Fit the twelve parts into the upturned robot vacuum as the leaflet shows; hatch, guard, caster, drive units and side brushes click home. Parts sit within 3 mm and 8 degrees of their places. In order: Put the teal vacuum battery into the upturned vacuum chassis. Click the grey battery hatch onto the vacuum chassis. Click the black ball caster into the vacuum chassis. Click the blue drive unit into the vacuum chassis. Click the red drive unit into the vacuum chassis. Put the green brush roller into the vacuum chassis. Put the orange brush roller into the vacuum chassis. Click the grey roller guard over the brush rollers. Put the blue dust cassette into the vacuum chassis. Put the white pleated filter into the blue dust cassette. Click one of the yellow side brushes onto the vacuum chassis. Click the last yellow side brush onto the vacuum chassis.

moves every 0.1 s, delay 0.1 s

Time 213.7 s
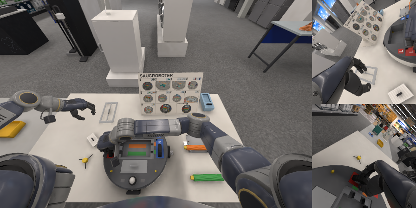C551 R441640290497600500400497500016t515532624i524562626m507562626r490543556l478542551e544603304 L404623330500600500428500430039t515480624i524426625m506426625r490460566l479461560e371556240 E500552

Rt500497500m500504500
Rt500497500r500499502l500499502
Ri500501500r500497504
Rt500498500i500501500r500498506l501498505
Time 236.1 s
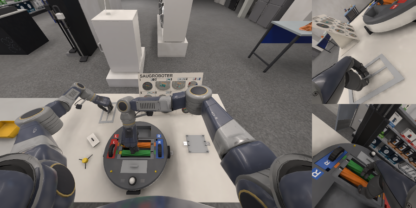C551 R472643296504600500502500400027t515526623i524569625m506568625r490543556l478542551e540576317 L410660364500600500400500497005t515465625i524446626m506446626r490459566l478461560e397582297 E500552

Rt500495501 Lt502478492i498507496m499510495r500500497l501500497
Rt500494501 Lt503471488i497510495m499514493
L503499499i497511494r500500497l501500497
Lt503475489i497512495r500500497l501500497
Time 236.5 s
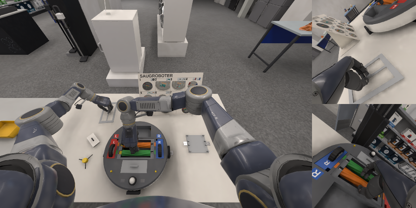C551 R472643296505600500502500400028t516526624i524569625m506568625r490543556l478542551e540576317 L410660364500600500400500497000t515462624i524446625m506447625r490460563l479461557e397582297 E500552

Rt500494501
Rt500493501 Lr500500497l500500498
Lr500500497l500500498
hold
R501494500t500492501 L501492499r500499497l500499498
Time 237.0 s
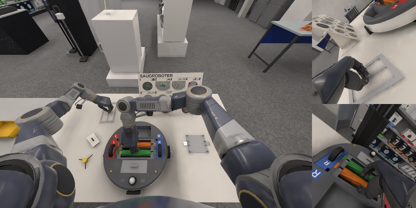C551 R472643296504600500502500400028t516526624i524569625m506568625r490543556l478542551e540576317 L410660364500600500400500497000t515462624i524446625m507447625r490460560l479461554e397582297 E500552

R501483500 L501482499500500501500
R504476500500504500500t500487500i500508500m500510500r500499502l500499502e509488504 L502468497500502501500
R509475500500511500500t500486500i500517500m500518500r500497504l500499503e521488505 L504456495500506500500
R516478502500517501500t500481500i500524500m500525500r500498507l501498506e534493504 L508450491500509500500r499499499l500499499
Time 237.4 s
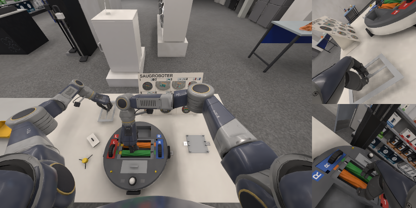C551 R473637296504600500499500400038t515517625i524570625m506570625r490543556l478542551e542573317 L411653363500600500400500498000t515462624i524446625m507447625r490459557l479460552e393579295 E500552

R523482505499519501500i500519500r500500504l500499504e541495502 L513450487500512500500
R529486506499519500500r500500503l500500503e545496499 L518456482500514500500
R532490507500519500500r500500502l500500502e549497495 L522465476500516500500
R534492508500518501500e550497491 L524476472499517499500e493486493
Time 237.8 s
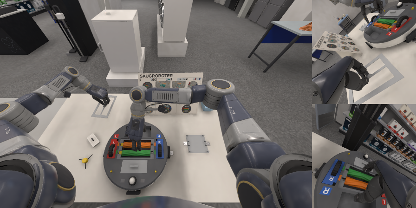C551 R482629299504600499472500404080t515499625i524594625m506594625r490541562l478540556e559570318 L415632358499600500401499516000t515462624i524446625m507447625r490458556l478459551e387568291 E500552

R536494508500518500500r500500502e550497487 L526485470499518499500e496490496
R537495509500519500500r500500502l501500501e549498482 L528492468500518500500e496495497
R539496509500519500500e549498478 L529497467500518500500e497499495
R540497509500518500500l501500501e547498474 L529500467499518500500e499501499
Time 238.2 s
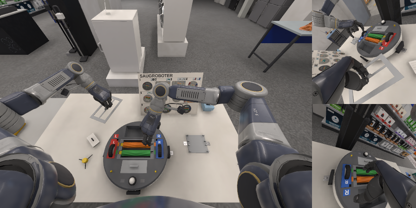C551 R497626303503600498446500416082t515498624i524595625m506595625r490541565l478540558e582569312 L426625345499600500409499542000t515462624i524446625m507447625r490458556l478459551e383563287 E500552

R540497509500518500500e545498470 L529500467499517500500e500500501
R539497509500519500500l500499501e542498467 L530499468500517500500e502500503
R539498509500519500500e538498465 L529499468500518499500e503501504
R539498509500518500500e534498464 L529500467499518499500e505501506
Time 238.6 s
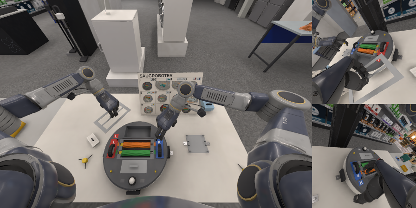C551 R514624307501600498424500435082t515498624i524595625m506595625r490541566l479539559e602567299 L438625331499600501424499565000t515462624i524446625m507447625r490458556l478459551e383563287 E500552

R538498509500518500500e530497463 L529500467499518500500e507500510
R538498509501519500500e526497462 L529499467500518500500e509501511
R537498509501519500500e522498462 L529499467500517500500e510502513
R536499508500518500500e518498464 L529500468499517500500e512501516
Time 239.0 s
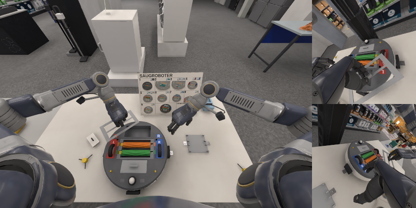C551 R531624311500600498408499460082t515498625i524595625m506595625r490541566l478539560e615566281 L451625317499600500445499583000t515462624i524446625m507447625r490458556l478459551e385563290 E500552

R536499508500518499500 L527501468499518500500e516503519
R535499509500519499500 L526503469500518500500e517505519
R534499509500519500500 L525506470500517499500e520505520
R534499508501518500500 L523511474499517499500
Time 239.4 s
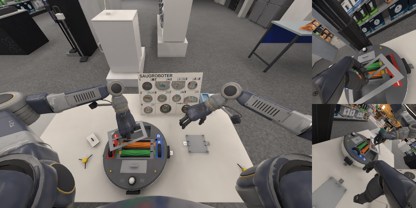C551 R547623316500600498401500488082t515498625i524595625m506595625r490541566l478539560e622565265 L463626303499600501469499595000t515462624i524446625m507447625r490458556l478459551e391564298 E500552

R533499508501518499500 L520516477499517500500
R533500508500519499500 L514519482500515500500
R533500508500519500500e503497475 L507519490500511499500
R532500508501519500500e502495477 L502514495500507500500
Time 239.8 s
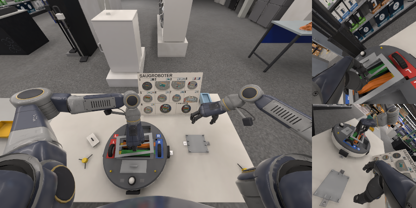C551 R560623319500600499401500513082t515498625i524595625m506595625r490541566l478539560e624565252 L471631294499600500492500600000t515462624i524446625m507447625r490458556l478459551e401568307 E500552

R532499508501519499500 L500506498500503500500
R533499507500518499500
R533500507500518500500 L499500500
R532500508501519500500e499498487
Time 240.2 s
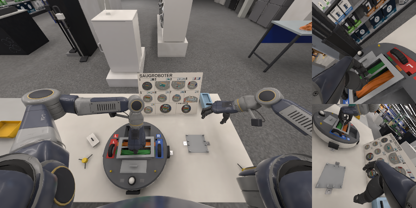C551 R577623323499600499410500544082t515498625i524595625m506595625r490541566l478539560e625564242 L473636292499600500501500600000t515462624i524446625m507447625r490458556l478459551e404570308 E500552

R532499508501519499500e499495489 Lt502476490m498514492r500499499l500499500
R528499507500516499500e500494491
R521500505500512500500
R512499502500507500500
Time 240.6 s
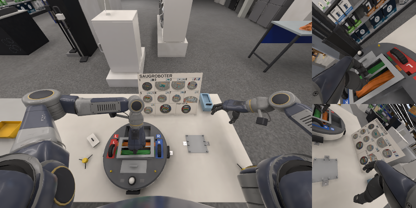C551 R592624327499600500426500567082t515498625i524595625m506595625r490541566l478539560e624563236 L472637292499600500501500600000t516462624i524447625m509447625r490458556l478458551e404571308 E500552

R505498500 L499499499
R500499499501501499500
hold
hold
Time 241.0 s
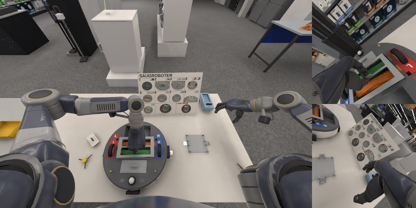C551 R595623328499600500430499572082t515498625i524595625m506595625r490541566l478539560e624563235 L472636292499600500501500600000t516462624i524447625m509447625r490457556l478458551e404570308 E500552

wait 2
R498499499 L498500499i498510495
hold
R498499499 L498500499
Li497510496m496515491
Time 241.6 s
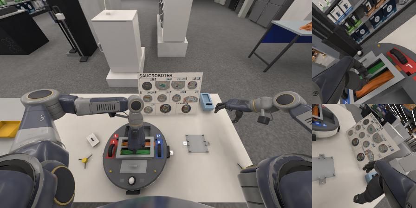C551 R595623328500600500431500572082t515498625i524595625m506595625r490541566l478539560e624563235 L472636292499600500501500600000t516462624i524447625m509447625r490457556l478458551e403570308 E500552

hold
hold
L499502499499501498500m498514492
L498504498498502497500
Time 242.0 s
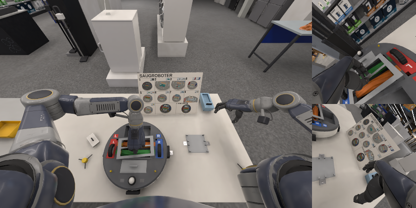C551 R595623328500600500430500572082t515498625i524595625m506595625r490541566l478539560e624563235 L472636292499600500501500600000t516462624i524446625m506448625r490457556l478458551e403570308 E500552

L497504497498501497500
L497504498498501497500
L498505498
L499505498
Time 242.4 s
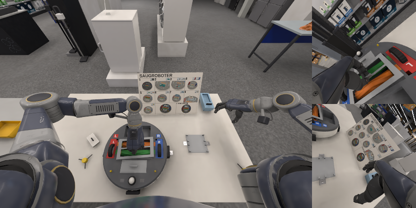C551 R595623328500600500430500572082t515498625i524595625m506595625r490541566l478539560e624563235 L472638292504600497503503600000t516462624i524446625m509448625r490457556l478458551e402573306 E500552

L500505499e501499501
L499506500
L499508500
L499510500
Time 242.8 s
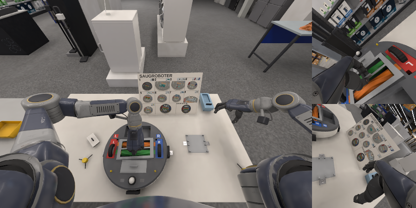C551 R595624328500600500430500572082t515498625i524595625m506595625r490541566l478539560e624563235 L472640291504600496503504600000t516462624i524446625m509448625r490457556l478458551e402573306 E500552

L499512500t502475489i497511495m496511494
L499514500
L499515501
L500515501
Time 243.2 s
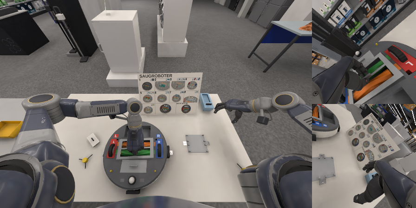C551 R595624328500600500430500572082t515498625i524595625m506595625r490541566l478539560e624563236 L471641292504600496503504600000t515462624i524447624m504448624r490457556l478458551e402574306 E500552

L499500500
R499500500 L500499500
hold
hold
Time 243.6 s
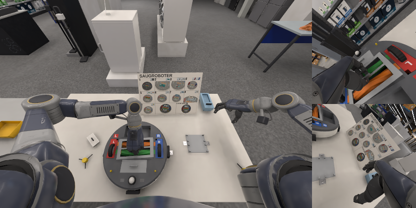C551 R595624328500600500430500572082t515498625i524595625m506595625r490541566l478539560e624563235 L471641292504600496503503600000t515463624i524447625m503448624r490457556l478458551e402574306 E500552

hold
hold
L500499500
L500498500
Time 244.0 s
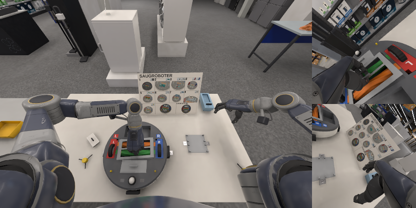C551 R595624328500600500431500572082t515498625i524595625m506595625r490541566l478539560e624563235 L471641291504600496503503600000t515463624i524447625m503448624r490457556l478458551e402574306 E500552

hold
hold
hold
L499501499t504466483i496516493m502515492r500499500
L499503499t505465481i496517492m502516491
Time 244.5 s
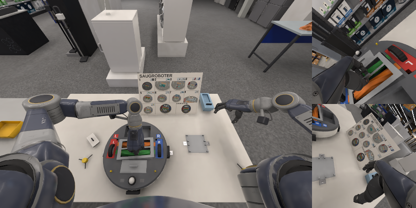C551 R595624328500600500430500572082t515498625i524595625m506595625r490541566l478539560e624563235 L472641291504600496503504600000t515463624i524447625m503448624r490457556l478458551e402574306 E500552

L499504499t505464481m501517490
L499505499
L499507499t504465481i500518491
L499509499
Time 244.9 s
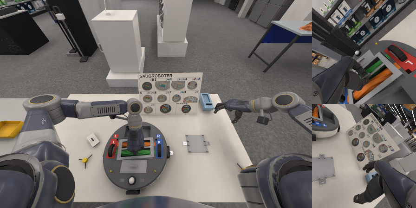C551 R595624328500600500430500572082t515498625i524595625m506595625r490541566l478539560e624563235 L472641292504600496503504600000t516462624i518447624m506448624r490457556l478458551e402575306 E500552

L499510499
L498512500t504464480i496516492m498516491
L497514500
L497516500
